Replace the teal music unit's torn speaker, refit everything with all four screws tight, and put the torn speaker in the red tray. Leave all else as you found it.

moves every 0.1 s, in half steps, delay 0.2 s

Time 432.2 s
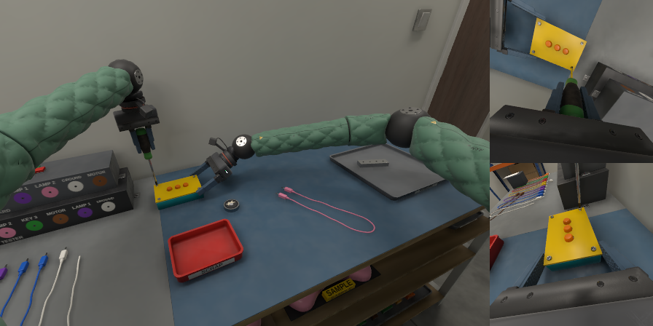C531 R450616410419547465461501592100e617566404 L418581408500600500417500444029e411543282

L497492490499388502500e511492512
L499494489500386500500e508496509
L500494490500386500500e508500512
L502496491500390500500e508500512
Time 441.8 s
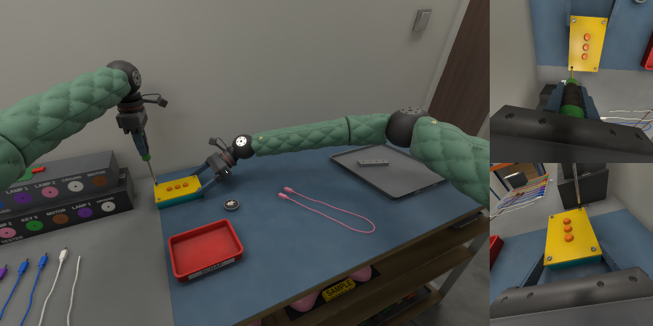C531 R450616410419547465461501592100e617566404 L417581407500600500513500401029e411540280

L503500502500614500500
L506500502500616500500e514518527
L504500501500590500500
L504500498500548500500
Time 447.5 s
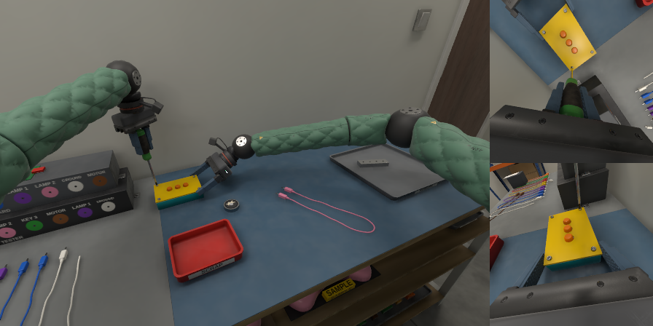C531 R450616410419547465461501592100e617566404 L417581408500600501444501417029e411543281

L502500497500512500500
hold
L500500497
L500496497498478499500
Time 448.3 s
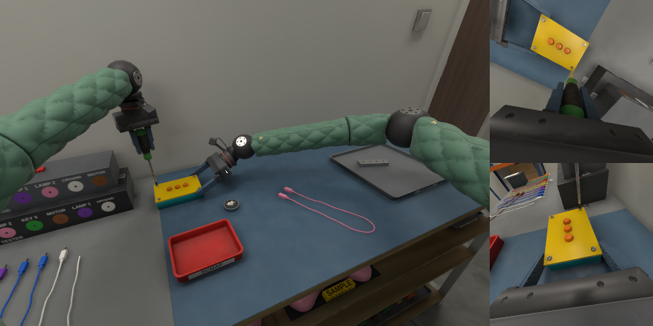C531 R450616410419547465461501592100e617566404 L417581408500600500426501432029e411543282

L500496490500388500500e508502512
L500496490500388500500e508502512
L502496491500390500500e508502512
L503496490500388500500e508500512
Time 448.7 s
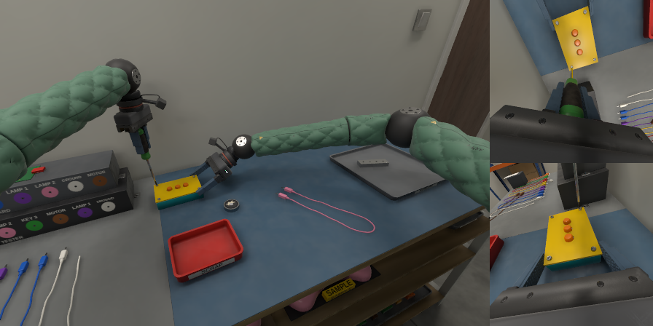C531 R450616410419547465461501592100e617566404 L417580407500600500497500400029e411540280

L505496491500388500500e508502512
L505496494500390500500e510502513
L507496495500388500500e512500514
L509496495500390500500e513496518
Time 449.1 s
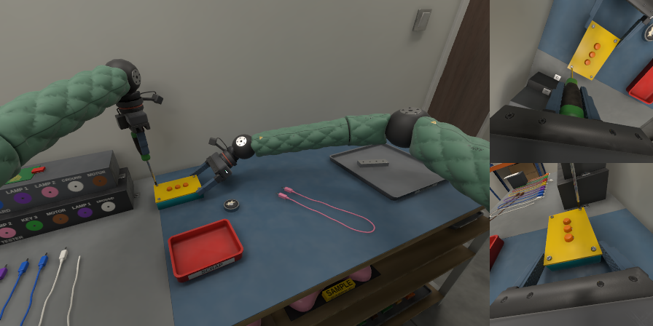C531 R450616410419547465461501592100e617566404 L417580405500600500569500428029e410538278

L508496496500390500500e513500518
L507496498500388500500e513500518
L508496499500386500500
L508496499500386500500e515498520
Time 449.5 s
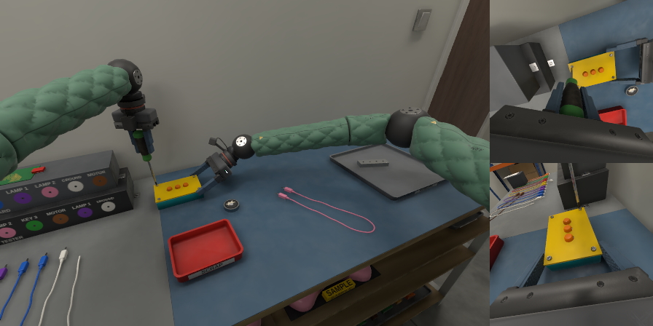C531 R450616410419547465461501592100e617566404 L419580405500600500600500499029e411535278

L506496502500384500500
L505494504502384501500e518496522
L506498505502382501500
L506496505502384501500e520496523
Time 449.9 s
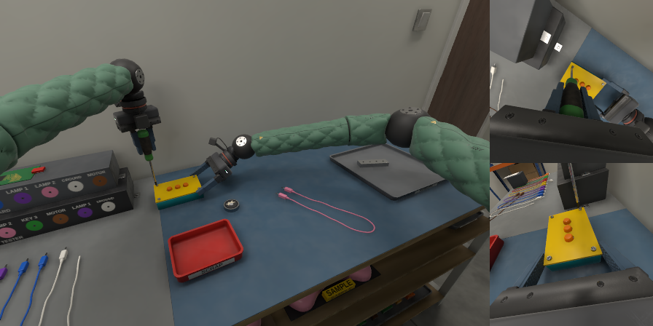C531 R450616410419547465461501592100e617566404 L420580405500600499569501572029e412533278

L502496504501382498500e518496525
L501496506501382498500
L496502505500384500500e518502525
L498508503500398500500
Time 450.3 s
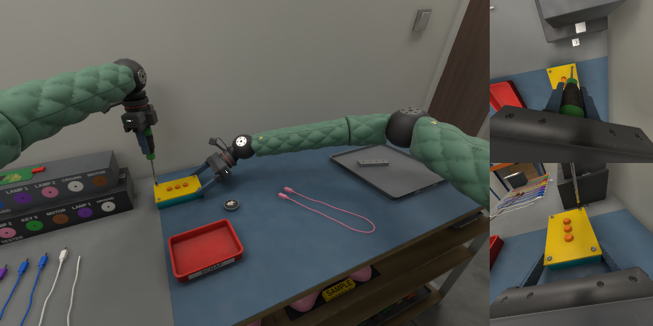C531 R450616410419547465461501592100e617566404 L421580407500600500502500600029e414529279

L500504497502474501500
L503502492500560500500e503524518
L502500491498606499500e503526518
L502500491498614499500e502530517
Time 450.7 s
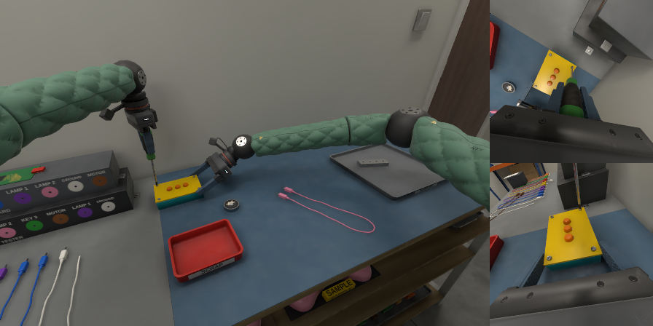C531 R450616410419547465461501592100e617566404 L420581408500600501438500578029e415528280

L500500490500616500500e499532514
L499500489500618500500e497534513
L497500490500616500500e499532514
L496500492499618502500e502528517
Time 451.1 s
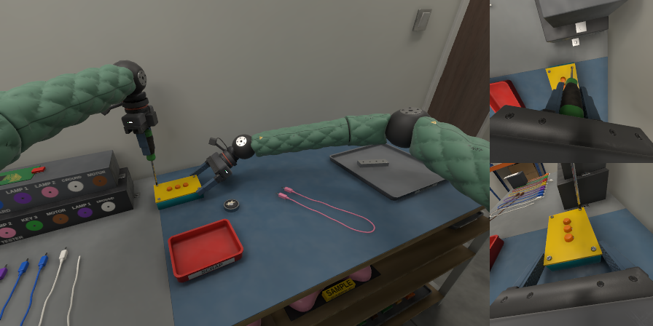C531 R450616410419547465461501592100e617566404 L421581407500600500512500599029e414530279

L495500493499618502500e502530520
L494500495500616500500e502530517
L494500495500616500500e503528518
L494500495500616500500e503530518
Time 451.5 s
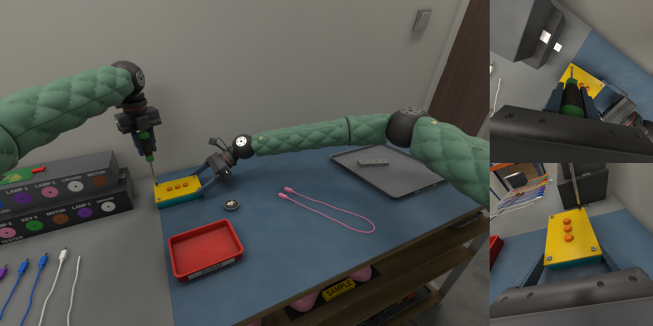C531 R450616410419547465461501592100e617566404 L420581405500600500581500559029e412534278

L494500498500614500500e505528519
L493500499500618500500
L494500501500616500500e508526525
L496500502500616500500
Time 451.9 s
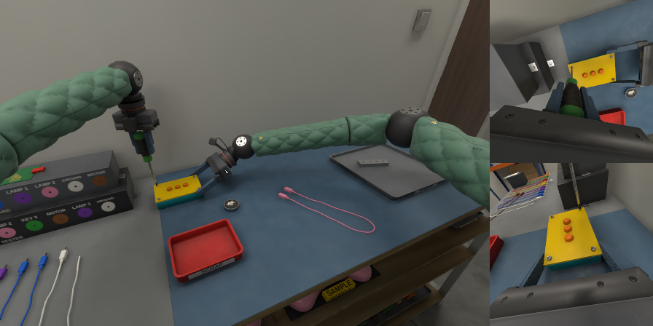C531 R450616410419547465461501592100e617566404 L419581405500600500600500491029e411537278

L498500503500614500500e511524524
L498500503500618500500
L500500503500616500500e511522524
L500500503500614500500
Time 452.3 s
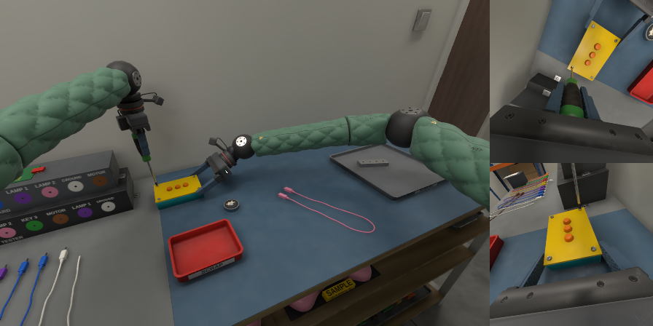C531 R450616410419547465461501592100e617566404 L417581406500600500552500415029e411540279

L502500504500616500500e513520526
L503500502500612500500
L506500502500616500500e514516527
L504500501500608500500
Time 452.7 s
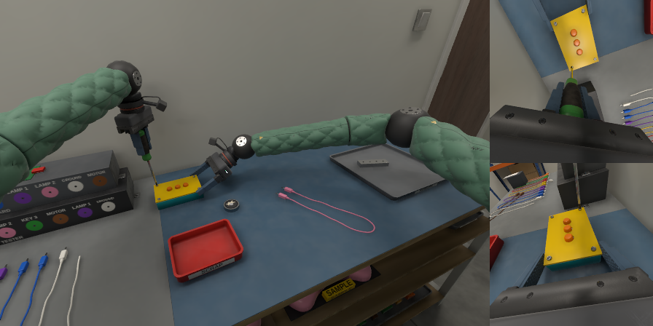C531 R450616410419547465461501592100e617566404 L417581407500600501472500404029e411542281

L503500500498568499500
L501500498498528499500
L502500497
L502500497499500502500
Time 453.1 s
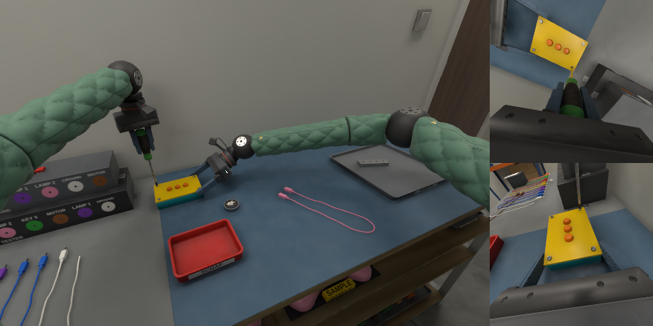C531 R450616410419547465461501592100e617566404 L418581408500600501417501444029e411544281

hold
L501500496499492502500
L498494496500460500500
L497488495498424499500e513498518
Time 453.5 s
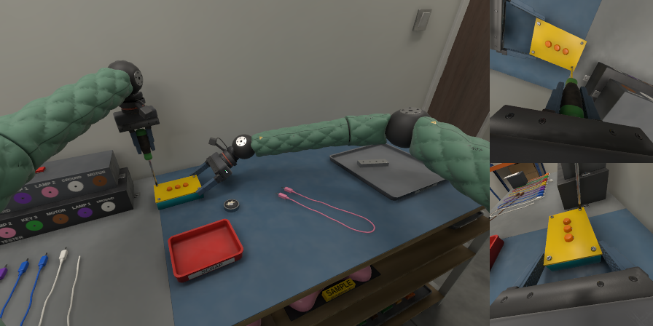C531 R450616410419547465461501592100e617566404 L418581408500600501415500447029e411544282

L495488493498398499500e513494516
L497490490499390502500e512494514
L499496489499384502500e508504512
L500494490500386500500e507504511
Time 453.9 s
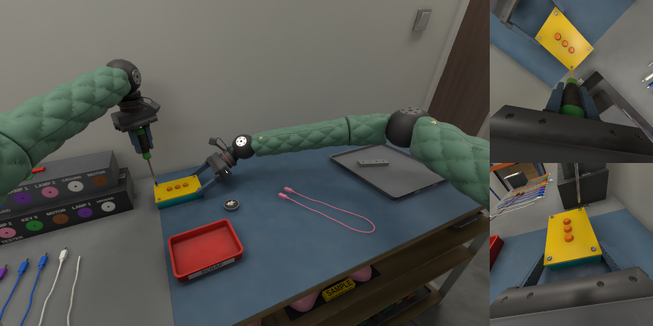C531 R450616410419547465461501592100e617566404 L417580408500600500447500415029e411542281

L502498491500388500500e508500509
L502496491500390500500e508500512
L505496491500388500500e508500512
L505496491500388500500e508500512
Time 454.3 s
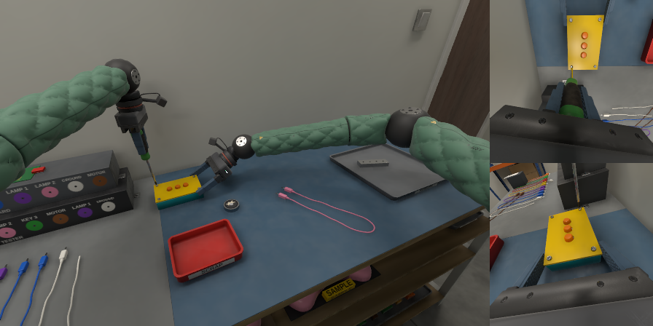C531 R450616410419547465461501592100e617566404 L417580406500600500526500403029e411540280

L506496492500390500500e510500513
L509494495500390500500e512500514
L508496496500390500500e513498518
L508498499500388500500e513500518
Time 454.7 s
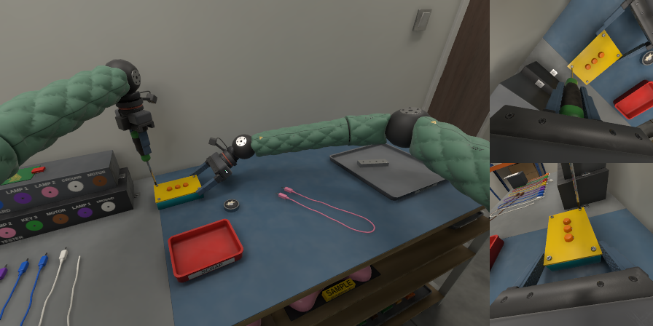C531 R450616410419547465461501592100e617566404 L418580405500600500587500451029e410537278

L508496499500388500500
L508496499500384500500e515500520
L507496501500386500500
L506494502500386500500e518496522
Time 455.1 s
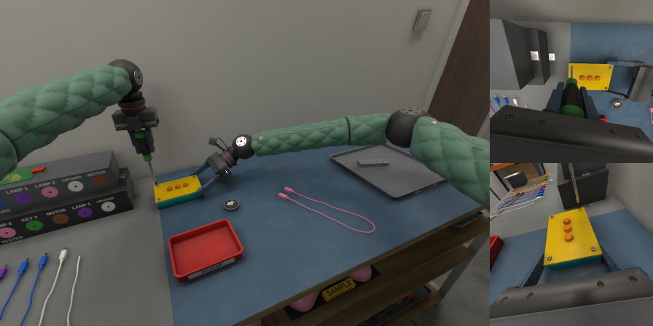C531 R450616410419547465461501592100e617566404 L419580405500600500596500529029e411535278

L505496504500384500500
L505496504502382501500e518494525
L503498505502382501500
L502496507500384500500e521496525
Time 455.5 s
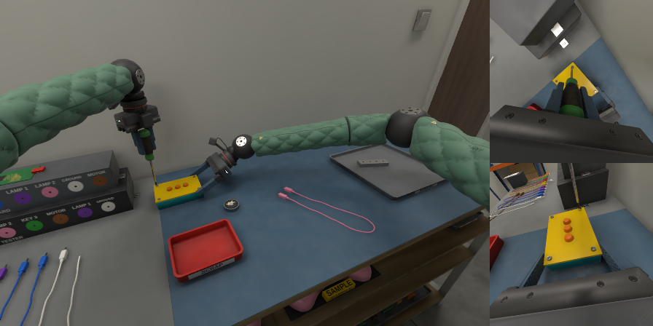C531 R450616410419547465461501592100e617566404 L420580406500600499544500590029e413532279

L501500506500382500500
L496504505500382500500e520498523
L497506500
L501502496500520500500
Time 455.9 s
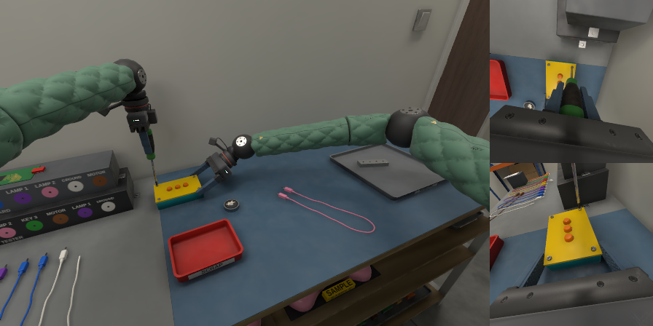C531 R450616410419547465461501592100e617566404 L421580408500600500462500592029e415528280

L505500491500588500500
L503500490500612500500e497532513
L500500490500616500500e499528514
L499500489500618500500e499528514
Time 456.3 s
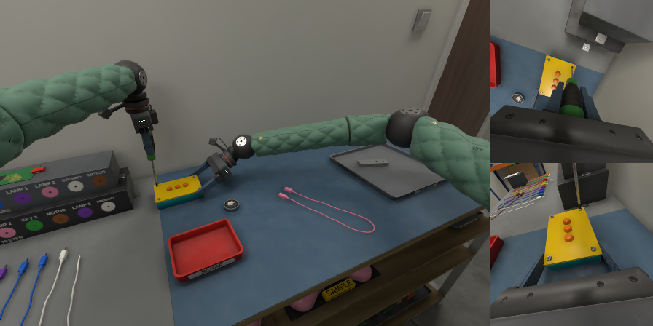C531 R450616410419547465461501592100e617566404 L421581408500600500461500592029e415529280

L497500490498616499500e500532516
L497500490500618500500e499532517
L496500492499616502500e501532518
L495500493500614500500e502528517
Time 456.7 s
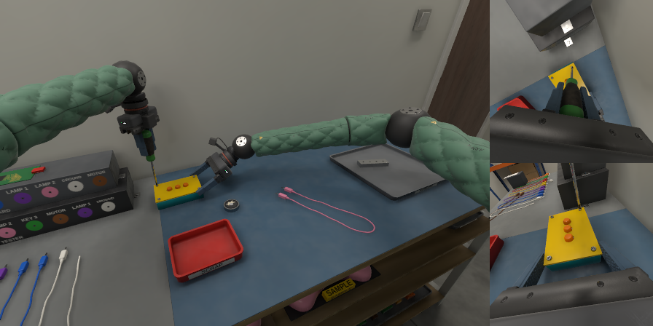C531 R450616410419547465461501592100e617566404 L420581406500600501531499595029e412532278

L494500495498616499500e505528519
L494500495500616500500e504528521
L492500497500618500500e504530521
L494500498500616500500e505530522
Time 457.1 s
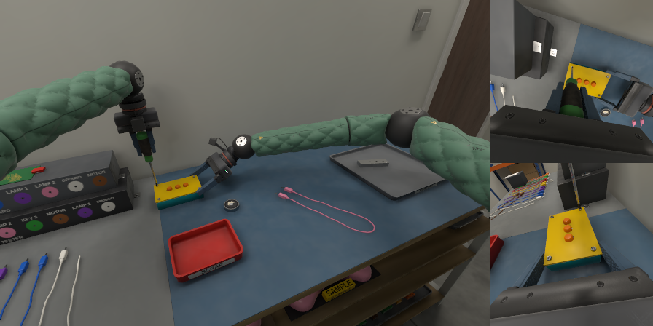C531 R450616410419547465461501592100e617566404 L419581405500600500595500532029e411535278

L493500499500616500500
L494500501500614500500e508526525
L496500502500614500500
L498500503499616502500e513520526
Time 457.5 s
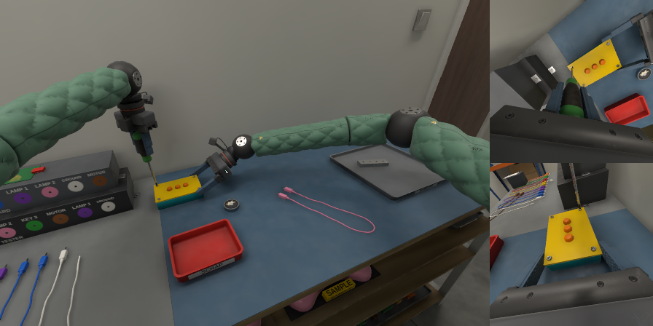C531 R450616410419547465461501592100e617566404 L418581405500600500587500451029e410539278

L499500504499614502500
L500500503500614500500e513520526
L500500503500616500500
L500500503500616500500e513522526
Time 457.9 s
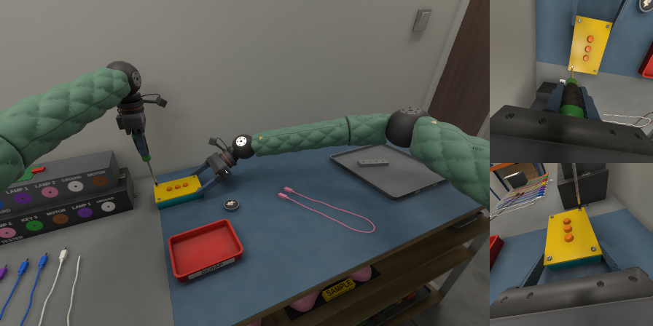C531 R450616410419547465461501592100e617566404 L417581406500600500523500403029e410541280

L503500502498614499500
L506500502500614500500e513520526
L506500499499590502500
L504500498500546500500
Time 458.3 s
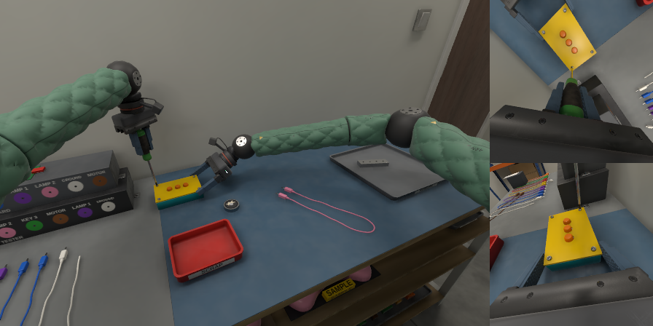C531 R450616410419547465461501592100e617567404 L417581408500600501444501417029e411543281

hold
hold
L501500498497500500500
hold
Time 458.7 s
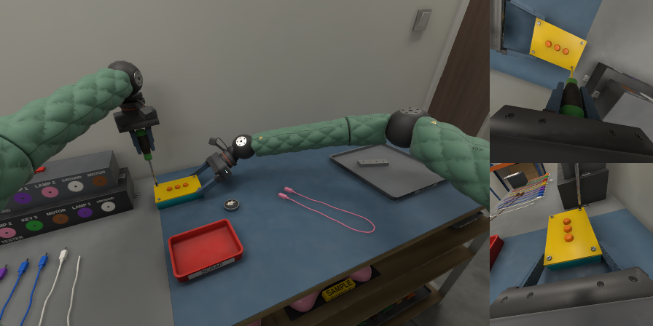C531 R450616410419547465461501592100e617566404 L418582408500600501416501446029e411544281

hold
L498494496500460500500
L495488493500420500500e512498514
L496488492500394500500e512492514
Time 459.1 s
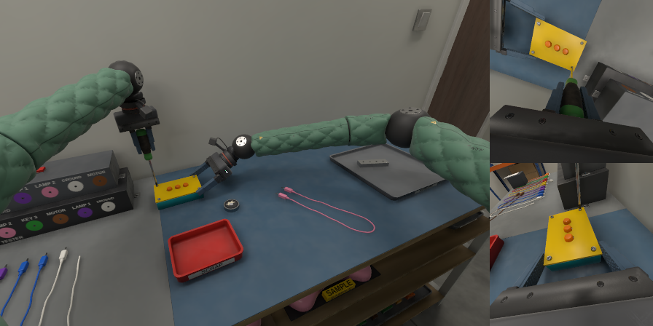C531 R450616410419547465461501592100e617566404 L418582408500600500415500447029e411544282

L497490490500386500500e508498512
L500494490500388500500e507504511
L500496490500388500500e507504511
L502496491500390500500e508500512
